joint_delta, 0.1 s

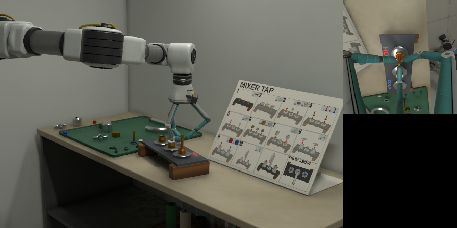R joints 89 106 -97 107 87 -81 -105, 308 -677 85, 0 0 -100, -28 96 0, 22, tips 0 -17 167, 15 9 168, -15 8 167. Torso joints 369. Base. Camera -1182 -1190 571, 91 34 -24, 35 -94 1

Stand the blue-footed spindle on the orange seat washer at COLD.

R503502509503502489501501t500500500i500500500m500500501 B500500500
